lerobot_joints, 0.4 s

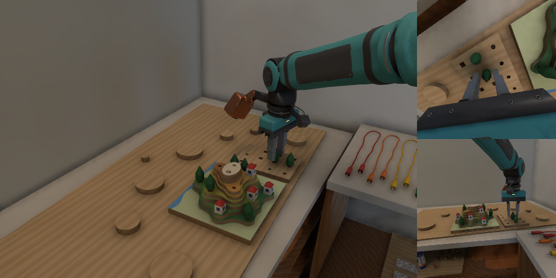R joints 16 14 99 0 67 -25, 748 -194 10, 0 0 -100, -16 99 0, 30. Camera 184 407 503, 73 -49 -49, -56 -83 -1
{"j1.pos": 15.8, "j2.pos": 14.0, "j3.pos": 98.6, "j4.pos": -0.1, "j5.pos": 67.3, "j6.pos": -24.7, "grip.pos": 27}

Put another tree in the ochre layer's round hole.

{"j1.pos": 15.8, "j2.pos": 14.1, "j3.pos": 99.0, "j4.pos": 0.0, "j5.pos": 66.5, "j6.pos": -24.8, "grip.pos": 27}
